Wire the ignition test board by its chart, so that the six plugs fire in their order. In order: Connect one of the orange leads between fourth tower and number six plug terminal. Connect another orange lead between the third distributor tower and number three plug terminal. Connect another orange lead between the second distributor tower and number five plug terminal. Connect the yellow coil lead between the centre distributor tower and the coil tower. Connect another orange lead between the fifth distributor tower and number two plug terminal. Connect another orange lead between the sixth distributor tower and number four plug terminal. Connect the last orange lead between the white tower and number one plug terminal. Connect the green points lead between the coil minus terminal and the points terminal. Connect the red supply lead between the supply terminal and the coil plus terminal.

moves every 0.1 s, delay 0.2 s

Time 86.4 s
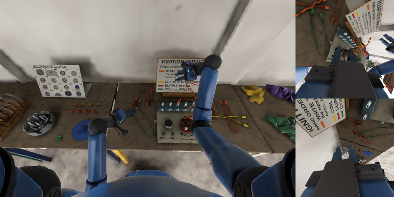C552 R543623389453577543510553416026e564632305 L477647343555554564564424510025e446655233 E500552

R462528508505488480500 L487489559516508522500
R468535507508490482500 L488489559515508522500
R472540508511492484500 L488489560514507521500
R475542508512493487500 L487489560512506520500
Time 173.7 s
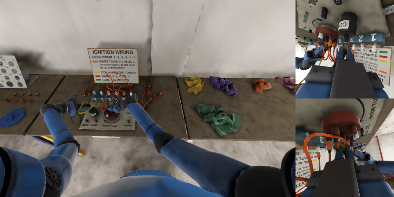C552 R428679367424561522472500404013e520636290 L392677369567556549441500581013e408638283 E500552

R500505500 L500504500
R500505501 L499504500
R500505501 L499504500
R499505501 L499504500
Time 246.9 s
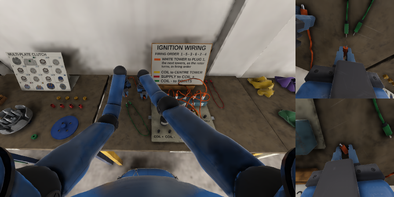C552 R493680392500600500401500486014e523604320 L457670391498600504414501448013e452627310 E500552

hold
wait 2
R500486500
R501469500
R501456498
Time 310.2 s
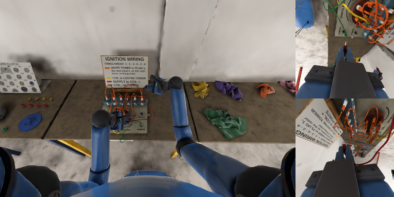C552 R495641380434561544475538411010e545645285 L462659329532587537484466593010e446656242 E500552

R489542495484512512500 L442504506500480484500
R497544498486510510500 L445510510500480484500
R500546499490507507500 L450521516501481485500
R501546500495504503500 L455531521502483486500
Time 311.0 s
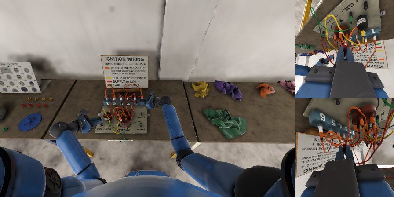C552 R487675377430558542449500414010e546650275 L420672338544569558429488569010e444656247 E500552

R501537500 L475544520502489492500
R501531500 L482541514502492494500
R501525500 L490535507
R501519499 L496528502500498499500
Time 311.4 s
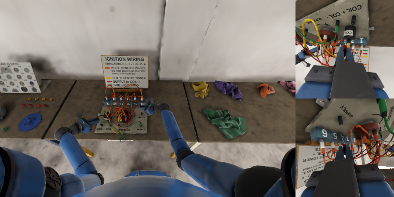C552 R487694377430558542449500414010e546650275 L408691348543560568417498555010e439655252 E500552

R500510499 L499517500
hold
hold
hold
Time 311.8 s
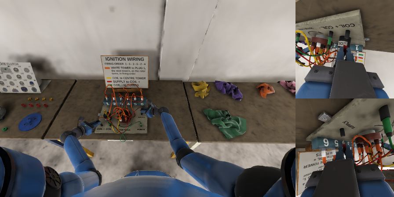C552 R487703376431559542448500414010e546649276 L405703350542557570414500552010e436655254 E500552

R500500500
R500500500500500501500 L500500500
R501502500 L500502499
R501505500 L500505499
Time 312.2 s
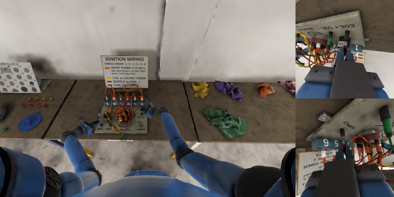C552 R487703376431558542449500414010e546649276 L405703350542558570414500552010e436655254 E500552

R501506500 L500506499
R500505499 L500505500500500501500
R500504499 L500504500
R500504500 L500504499
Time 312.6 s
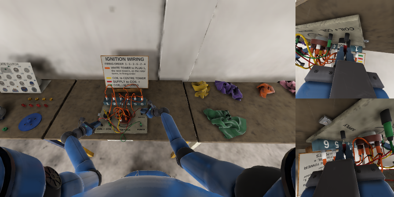C552 R487705377430558542449500414010e546649277 L405705350542558570414500552010e436655254 E500552

R500506500 L500506499
R500509499 L500509500
R501512499 L500511500
R500513500499500500500 L500512500499500500500
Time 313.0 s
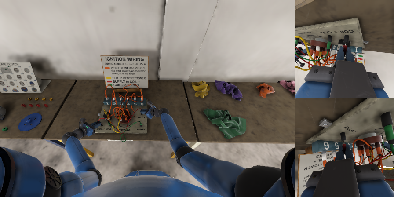C552 R487707377430557542448500414010e545649279 L405707351542557571414499551010e435654255 E500552

R500514500 L500515500
R500517500 L500517500
R500515500 L500516500
hold
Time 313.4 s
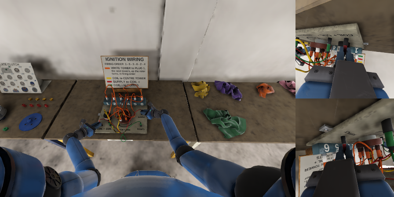C552 R487710378429555543448500414010e545648281 L404709352542555572414499552010e434654257 E500552

hold
hold
hold
L501515500
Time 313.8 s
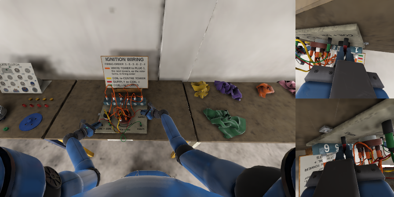C552 R486709378428555543449500414010e545648282 L404709352543554572414499552010e433654258 E500552

hold
L502515500
hold
L500515500
L499515501
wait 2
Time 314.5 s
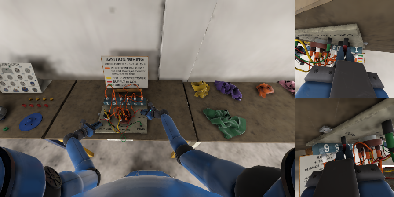C552 R487709378428555543449500414010e545648282 L404709352542555572414498552010e434654257 E500552

L499515500
L499515499
L500515500
L501515502
L501515501
L500515500
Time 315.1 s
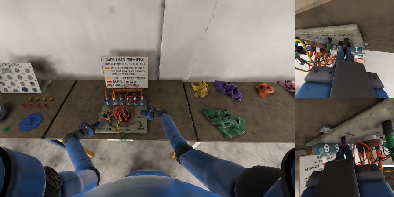C552 R486709378428555543449500414010e545648281 L404709352543555572414499552010e433654258 E500552

hold
hold
R500506500 L500507500
R500500500 L500500500
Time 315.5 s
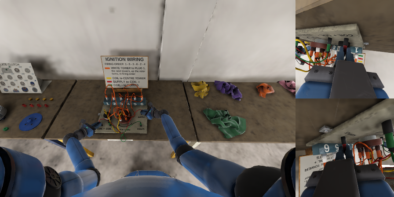C552 R487709378428555543449500414010e545648281 L404709352543555572414499552010e434654257 E500552

R500499500 L500499500
hold
R500498500
L500498500
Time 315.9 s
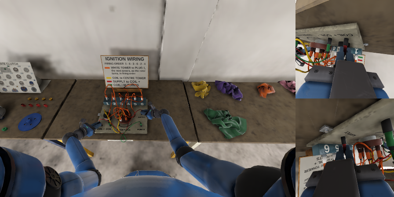C552 R488709376430558542449499414010e546649277 L405709349542558570414500552010e436654254 E500552

hold
hold
hold
hold
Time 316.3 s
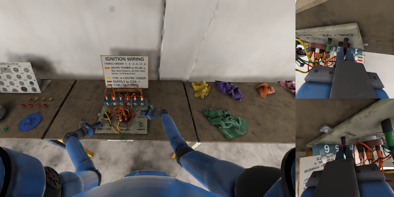C552 R488709376430558542448499414010e546649278 L405709350542558570414500552010e436654254 E500552

L500502500
L500506500
L500507499
hold
hold
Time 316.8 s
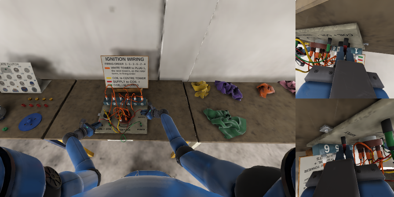C552 R487709377430558542448500414010e545648279 L404709350542557571414499552010e435654255 E500552

R500500500500500501510 L500505500499499500510
L500503500
L500502500499500501500
R499501501
R500501500
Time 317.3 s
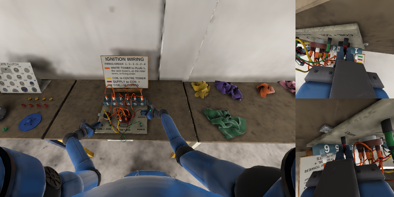C552 R487709376430558542448499414010e546648279 L405709350542557571414500551010e435654255 E500552

R500501499
hold
hold
hold
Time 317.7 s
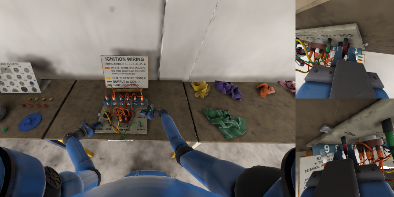C552 R487709376430558542448499414020e546648279 L405709350542557570414499552020e435654255 E500552

hold
hold
R511491493 L494494489
R523480486 L487487477
R532472480 L482476468
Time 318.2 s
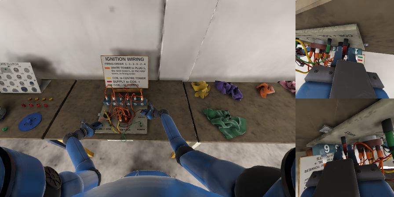C552 R488709376430558542449499414020e546648278 L405709349542558570414499552020e435654255 E500552

R536467477501499501500 L480468464501500499500
R534466479 L481466466
R527468483 L484468472
R520474489499500499500 L487474480499500500500
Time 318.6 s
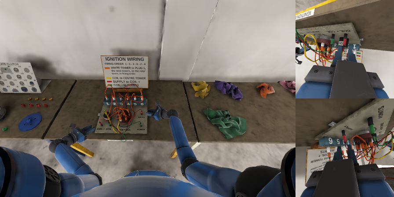C552 R502696368429557542449500414020e551653266 L396698336542557571414499551020e438655251 E500552

R514481493 L491481486
R507489496 L496489493499501500500
R502497498500500500500 L499496498
hold
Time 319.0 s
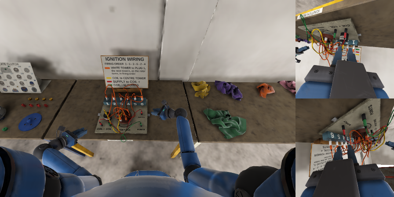C552 R510685363430558542448500414020e553654259 L391688327542557571414500551020e438655249 E500552

hold
hold
hold
hold
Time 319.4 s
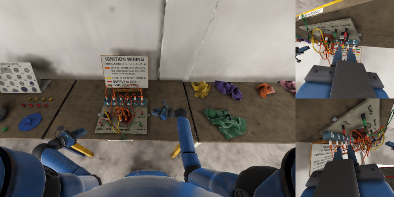C552 R510685363430558542449500414020e553654258 L391687327542558570414500552020e437655249 E500552

hold
hold
hold
hold
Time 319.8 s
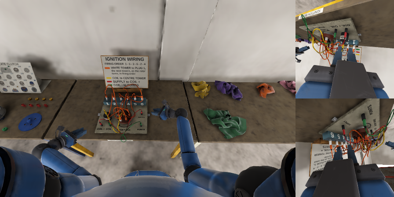C552 R510685363430558542449500414020e553654258 L391687327542558570414500552020e437655249 E500552

done
